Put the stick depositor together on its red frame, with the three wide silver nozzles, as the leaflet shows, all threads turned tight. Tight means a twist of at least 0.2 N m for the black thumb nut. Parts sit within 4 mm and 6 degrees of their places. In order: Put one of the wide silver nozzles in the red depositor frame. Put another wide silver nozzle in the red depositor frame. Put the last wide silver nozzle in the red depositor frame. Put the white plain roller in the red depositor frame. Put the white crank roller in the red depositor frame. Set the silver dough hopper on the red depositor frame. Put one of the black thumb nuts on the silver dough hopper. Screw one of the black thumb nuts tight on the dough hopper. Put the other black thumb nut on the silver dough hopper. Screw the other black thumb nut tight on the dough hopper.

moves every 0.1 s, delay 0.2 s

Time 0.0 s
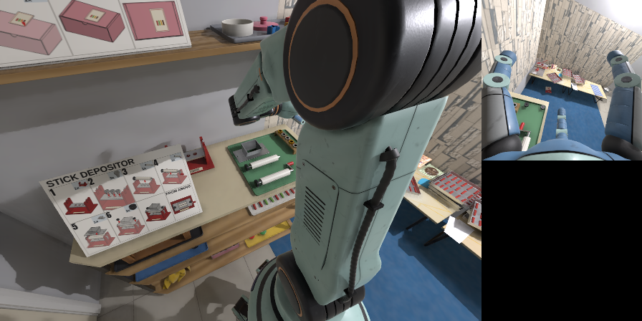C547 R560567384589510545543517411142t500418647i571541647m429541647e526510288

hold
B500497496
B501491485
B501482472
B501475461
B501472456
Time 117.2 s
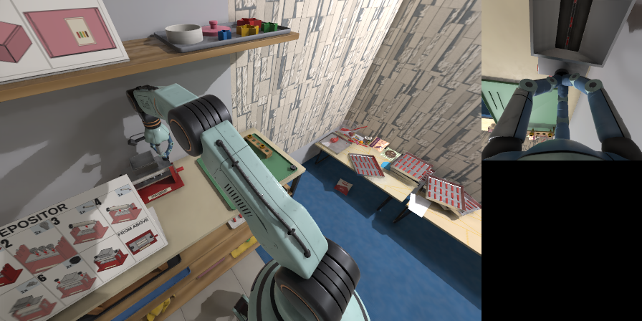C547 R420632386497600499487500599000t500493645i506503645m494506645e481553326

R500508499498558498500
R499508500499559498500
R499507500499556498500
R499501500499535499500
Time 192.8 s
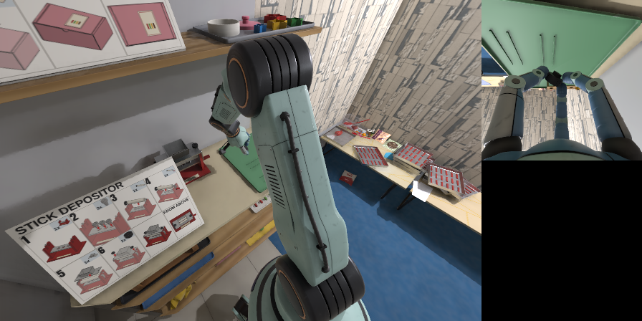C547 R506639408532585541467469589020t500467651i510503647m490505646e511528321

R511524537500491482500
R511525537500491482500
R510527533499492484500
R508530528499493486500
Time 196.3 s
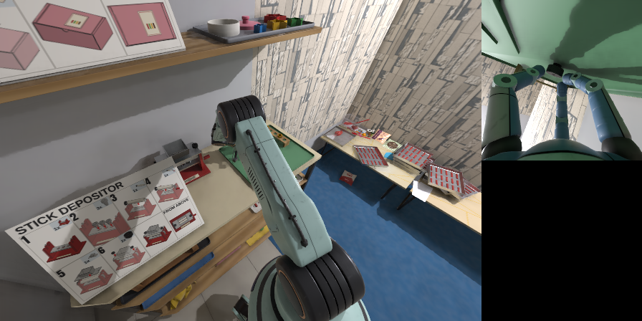C547 R514664435556566550438495578022t500462647i509505647m492505647e502563346

R495491496494497503500
R498495498
R500498499499500501500
R500500500
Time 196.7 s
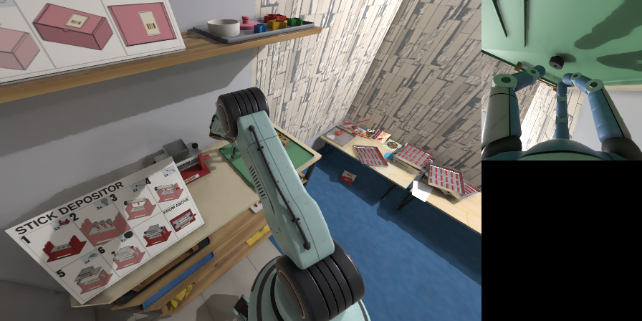C547 R511659433552572546435498576022t500462647i509505647m492505647e503556343

hold
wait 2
R501501500
hold
hold
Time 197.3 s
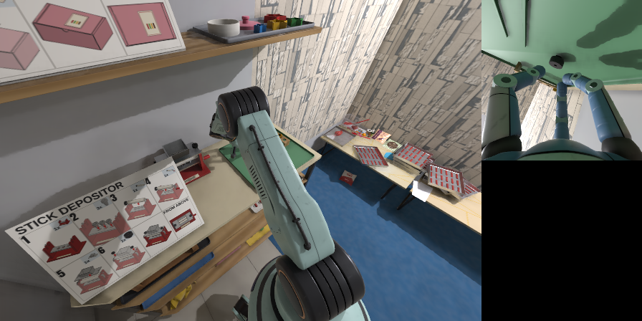C547 R511658433551573546435498576022t500462647i509505647m492505647e503556343

hold
R502499500495498502500t500511500i515508500m485508500
R504498500490496505500
R505497500488495507500
R505497501486493508500
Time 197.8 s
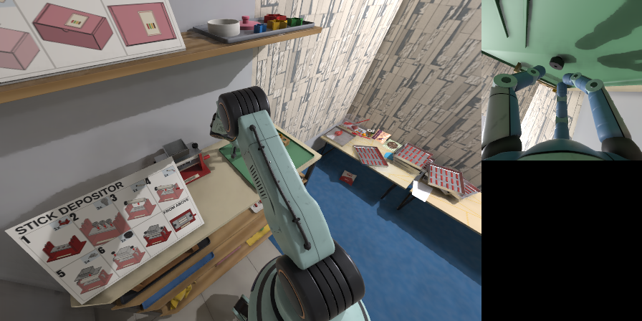C547 R511658433550575544434500575024t500464647i510506647m490506647e504555343

R506497501485492509500m497502500
R506498501486492510500
R505498501486492511500
R505499501486491511500
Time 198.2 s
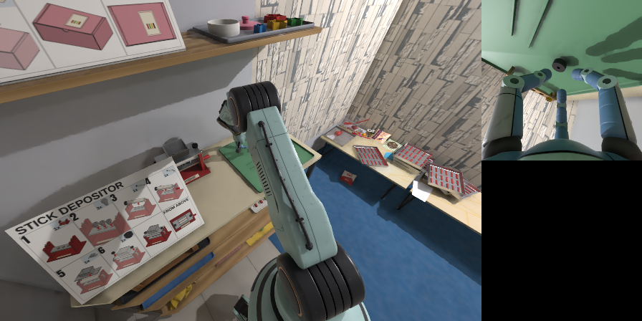C547 R513657433537587532426506567037t500473647i523513647m477513647e510553344

R505500501487491511500
R506500501488491511500
R506500501488491512500
R506501501488491512500
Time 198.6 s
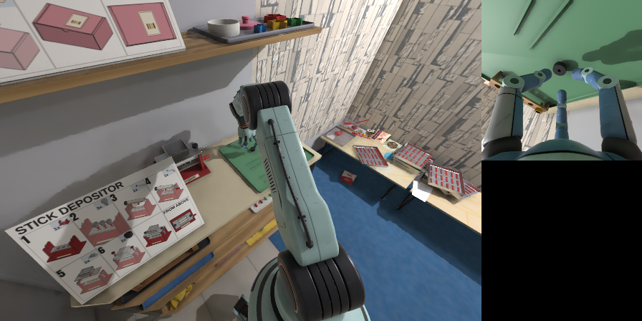C547 R515657433520596518418507556038t500473647i523513647m476514647e517554347

R505501501490492510500
R503501501493494507500
R501501501497497504500
R501501500
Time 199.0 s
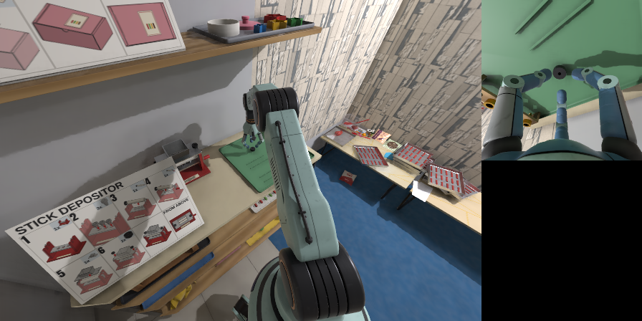C547 R517658433503600503410502544038t500473647i523513647m476514647e524560351

hold
hold
R502509501
R504518503
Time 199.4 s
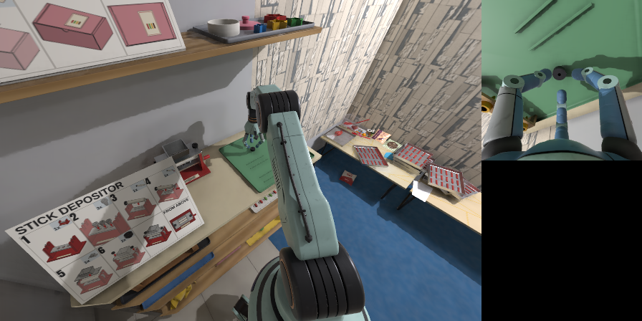C547 R518658433500600500409500542038t500473647i523513647m476514647e525562353

R504520502
R502516501
R500509500
hold
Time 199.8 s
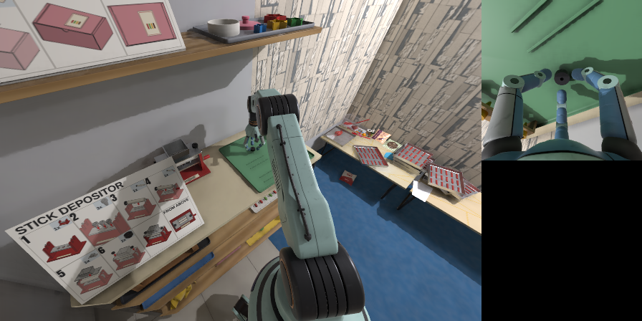C547 R519664433500600500409500542038t500473647i523513647m476514647e526565354

hold
R500500500
Rt500506500i495497500m504497500
hold
Rt500506500m504497500
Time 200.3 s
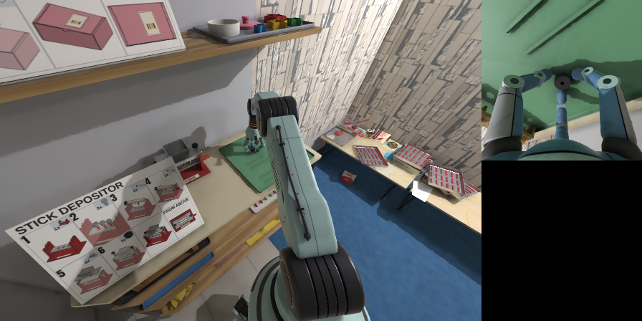C547 R519666433500600500409500542038t500473647i523513647m476514647e526567355

Rt500506500i495497500m505498500
Rt500506500i495497500m505498500
Rt500506500i495497500m505498500
Rt500503498i496498498m503498498
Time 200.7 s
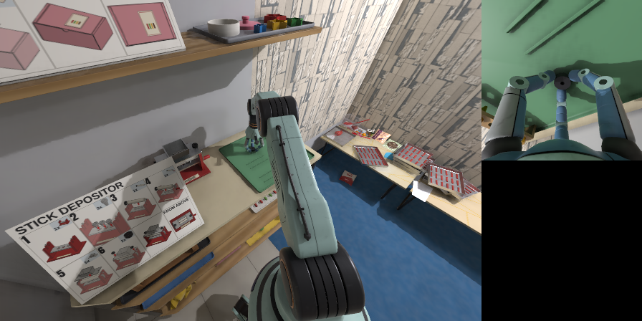C547 R519666433500600500409500542027t500479647i519511647m480511647e526567355

Rt500508496i490494494m509494495
Rt500513493i484491490m515491491
Rt500514493i483490490m517490491
Rm517491491
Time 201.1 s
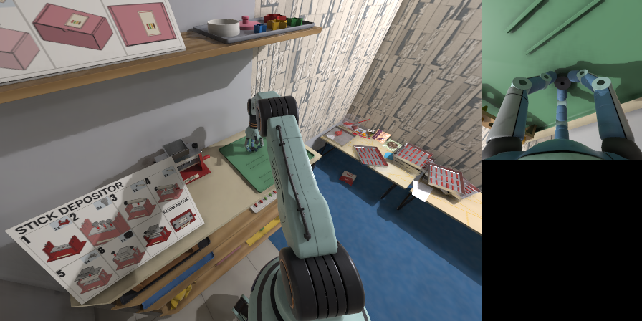C547 R519666433500600500409500542022t500482647i517510647m482510647e526567355

hold
Ri485490491
hold
R500498500
R500489500
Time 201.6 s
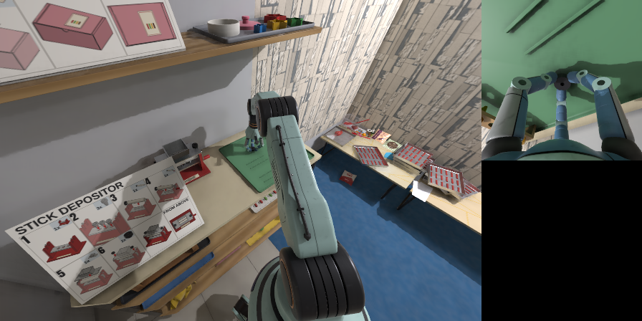C547 R519666433500600500409500542020t500483646i516510646m483509646e526567355

R497478499501500500500
R486468496505500502500
R472463493510500503500
R460464489512500505500
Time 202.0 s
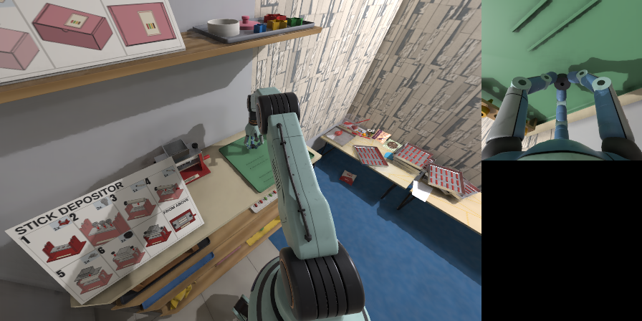C547 R518660433499600502409499542020t500483646i516510646m483509646e525564353

R453468487512500506500
R450471488507500506500
R449474488500500505500
R447476487493500505500
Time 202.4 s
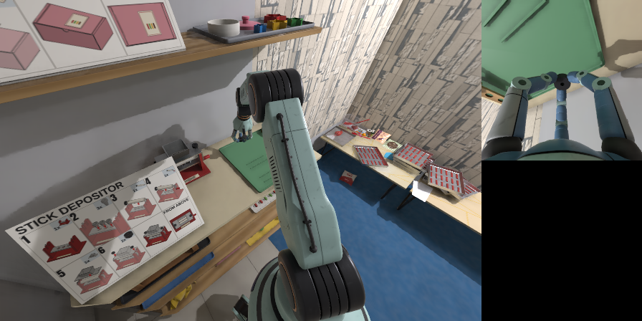C547 R500644429492598519410484540020t500483646i516510646m483509646e520545342

R447477487489499505500
R447477487487498505500i486489492m517492491
R446478486486498505500
R447480485486499505500
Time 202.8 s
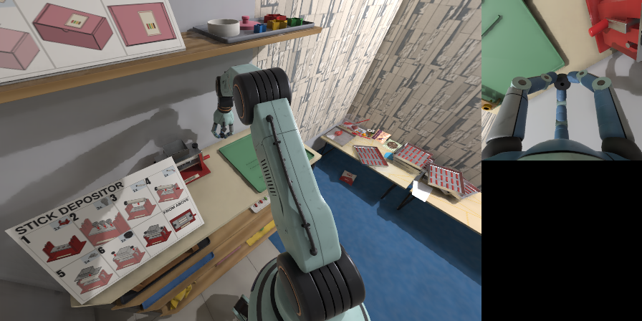C547 R476633423485598509411482542020t500483646i516510646m483509646e512544338

R448482482487499506500
R449484479488499506500
R450487476490499505500
R452491474494499502500
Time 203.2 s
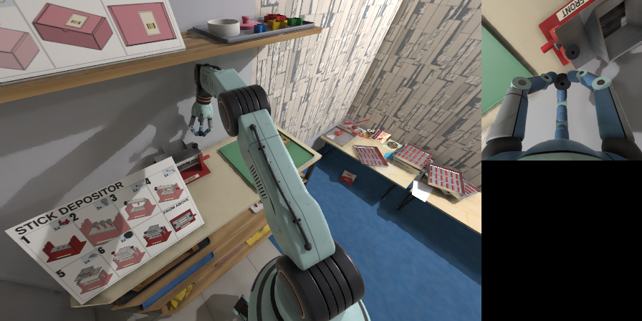C547 R452625415477597489411484543020t500483646i517509646m483510646e503555342

R454493472497499499500i484490491
R458495471500499497500
R462499471504500495500
R463500471506500493500
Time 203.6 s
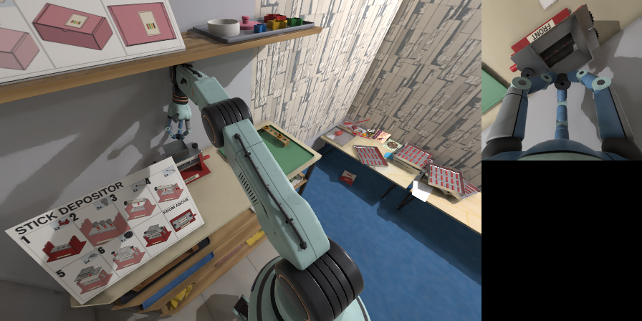C547 R434621404476595482411486544020t500483646i517509646m483510646e493562341

R465502471507500491500
R470509474509500488500
R476514476510500487500
R485518484507500491500
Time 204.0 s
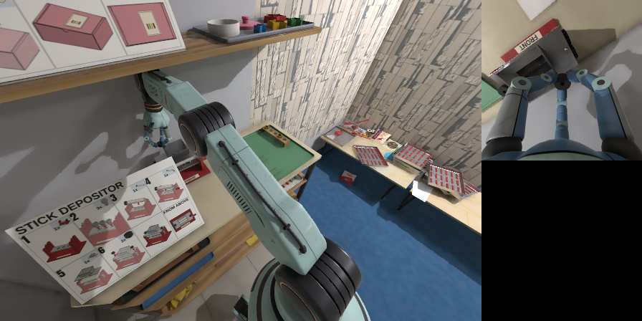C547 R416621390488599491410493543020t500483646i516509646m483510646e483561332

R494519493503500495500
R499513499
hold
hold
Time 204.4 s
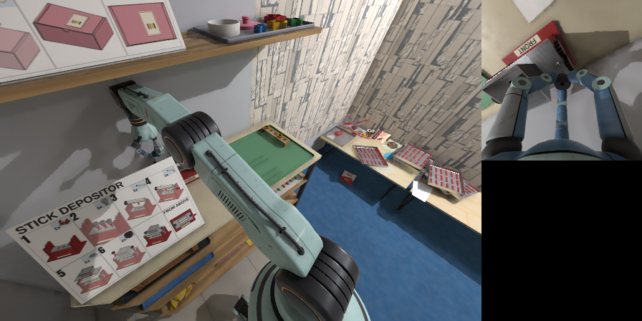C547 R411629385500600499409501542020t500483646i516509646m483510646e475563326

Ri484491491m515490492
hold
hold
hold
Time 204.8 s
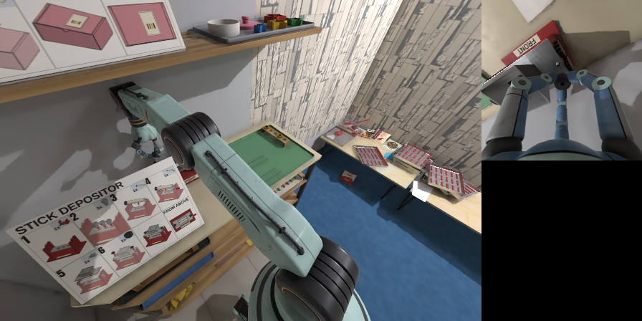C547 R411629385500600499409500542020t500483646i516509646m483510646e475564326

hold
hold
R502500497501500500500
R504501494
R506502491m517492492
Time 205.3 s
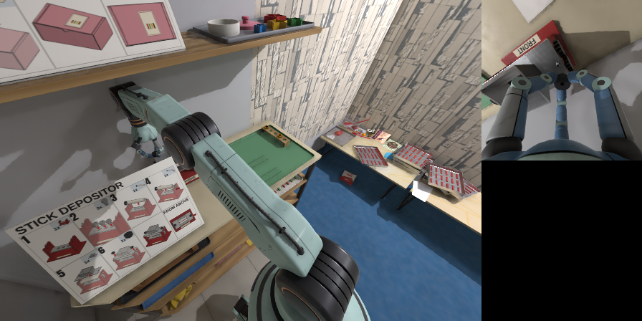C547 R411629385500600499409500542020t500483646i516510646m483509646e475564326

R506503491
R504504494
R502505497
R501504499
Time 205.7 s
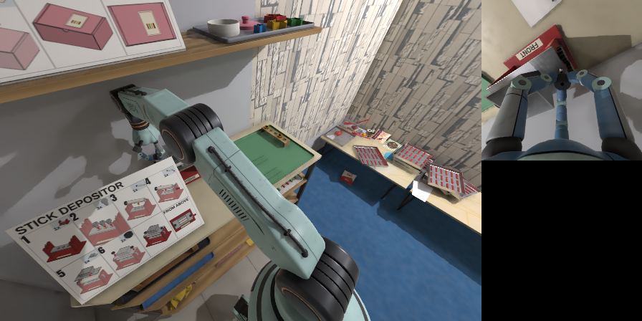C547 R413630382500600500409500542020t500483646i516510646m483510646e477556324

hold
hold
R500502500
R500505500
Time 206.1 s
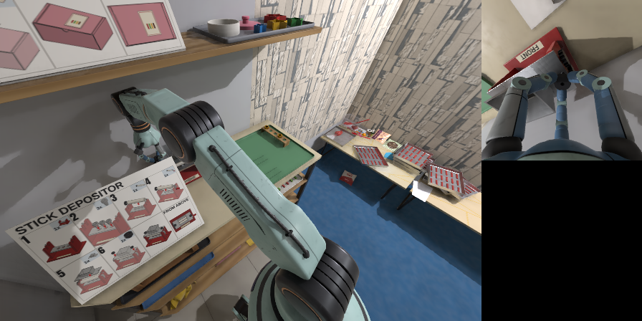C547 R413632381500600500409500542020t500483646i516510646m483510646e477555323

R500506500
R500505500
R500503500i485489491m517491491
hold
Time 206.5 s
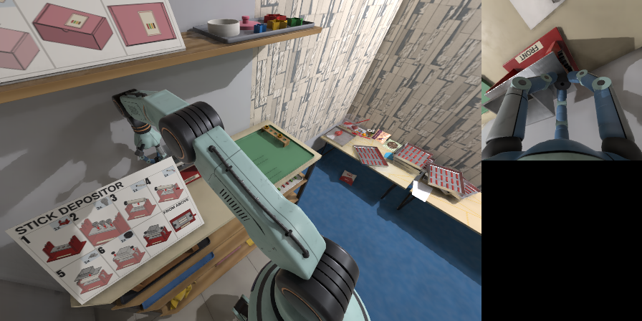C547 R413633381500600500409500542020t500483646i516510646m483510646e477556323

R500501500
hold
Rt500510496i488492494m512493494
Rt500503498i496497498m504498498
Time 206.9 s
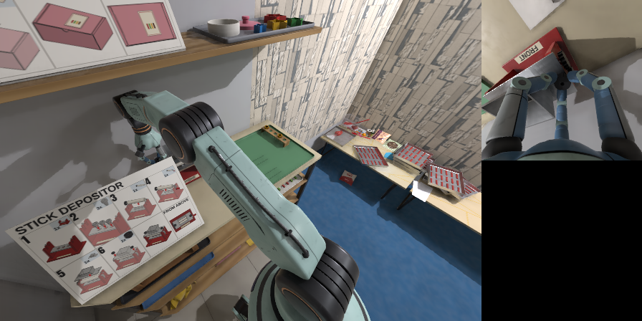C547 R413634381500600500409500542021t500483647i517509646m483510646e477556323

Rt500499500i501501500m499501500
Rt500497500i503502500m497502500
Rt500495500i504502500m496503500
Rt500493500i505503500m495503500
Rt500495500i503502500m498501500
Ri501501500
R500499500
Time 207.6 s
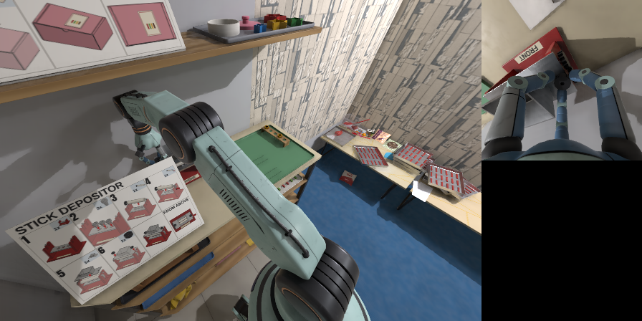C547 R413634381500600500409500542031t500477647i521511647m479512646e477556323

R500494500
R500488500
R500486501
R499488501
